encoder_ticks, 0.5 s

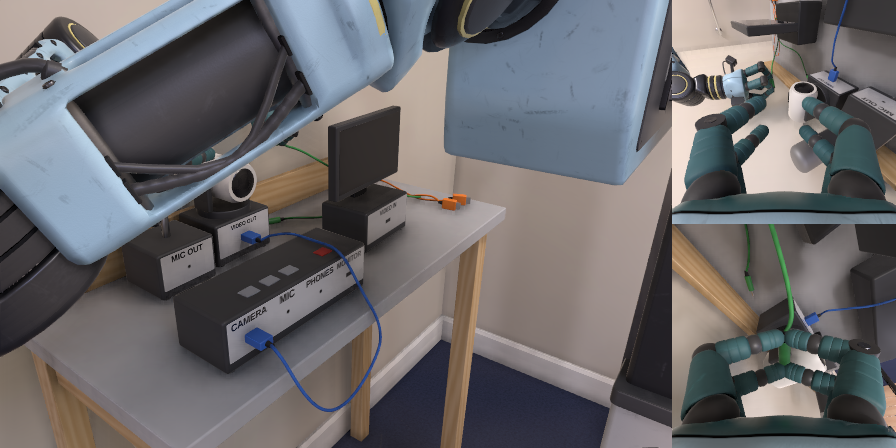R joints 94 33 -106 86 98 -65 -97, 540 -101 169, 8 20 -98, -85 53 4, 0, tips 19 -7 110, 19 8 110, -19 6 107, -19 -5 107. L joints 31 59 -38 116 105 -47 -55, 468 94 248, 24 -85 -46, 1 48 -88, 36, tips 18 26 131, 19 -26 131, -19 -26 131, -19 26 131. Torso joints 754. Base. Camera -91 536 417, 56 -73 -40, -79 -61 0
3118,2423,847,3025,3164,1310,946,0,19,-7,110,19,8,110,-19,6,107,-19,-5,107,2395,2723,1615,3364,3247,1509,1426,36,18,26,131,19,-26,131,-19,-26,131,-19,26,131,754,0,0,2048

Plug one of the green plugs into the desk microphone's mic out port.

3138,2477,959,3065,3330,1333,1096,0,19,2,102,19,-5,100,-19,-3,100,-19,4,100,2300,2716,1718,3306,3460,1493,1252,36,18,26,131,19,-26,131,-19,-26,131,-19,26,131,754,0,0,2048
